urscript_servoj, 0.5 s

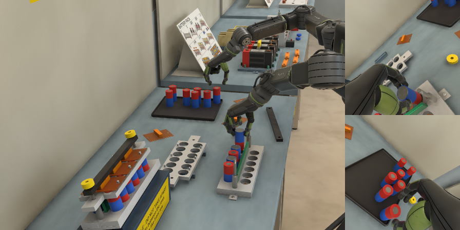R joints 74 97 -84 107 66 -49 39, 414 -529 101, 0 0 -100, 94 -33 0, 44, tips 15 17 124, 23 76 125, 6 76 125, -10 40 66, -22 39 60. L joints 105 17 -116 107 58 -49 76, 465 -41 97, 1 0 -100, -85 53 0, 24, tips 15 -27 124, 24 -66 125, 7 -66 126, -10 -43 56, -22 -41 51. Torso joints 433. Base. Camera 922 1377 822, -15 -90 -40, -98 18 -4
servoj([1.2836, 1.6996, -1.4582, 1.8661, 1.1566, -0.8468, 0.6879]) # right
rq_move(139) # right
set_thumb([0.015, 0.017, 0.124]) # right
set_index([0.023, 0.076, 0.125]) # right
set_middle([0.006, 0.076, 0.125]) # right
set_ring([-0.010, 0.040, 0.066]) # right
set_little([-0.022, 0.039, 0.060]) # right
servoj([1.8270, 0.2981, -2.0234, 1.8738, 1.0061, -0.8538, 1.3206]) # left
rq_move(192) # left
set_thumb([0.015, -0.027, 0.124]) # left
set_index([0.024, -0.066, 0.125]) # left
set_middle([0.007, -0.066, 0.126]) # left
set_ring([-0.010, -0.043, 0.056]) # left
set_little([-0.022, -0.041, 0.051]) # left
set_torso([0.433])
set_base([0.000, 0.000, 0.0000])

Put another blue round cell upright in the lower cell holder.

servoj([1.2369, 1.6776, -1.5027, 1.8489, 1.0895, -0.7757, 0.7450]) # right
rq_move(184) # right
set_thumb([0.015, 0.029, 0.124]) # right
set_index([0.023, 0.064, 0.125]) # right
set_middle([0.006, 0.065, 0.125]) # right
set_little([-0.021, 0.039, 0.060]) # right
servoj([1.8060, 0.2970, -2.0289, 1.8712, 0.9778, -0.8528, 1.3329]) # left
rq_move(232) # left
set_thumb([0.018, -0.053, 0.115]) # left
set_index([0.022, -0.053, 0.121]) # left
set_middle([0.005, -0.051, 0.120]) # left
set_little([-0.021, -0.041, 0.051]) # left
set_base([0.000, 0.000, 0.0001])
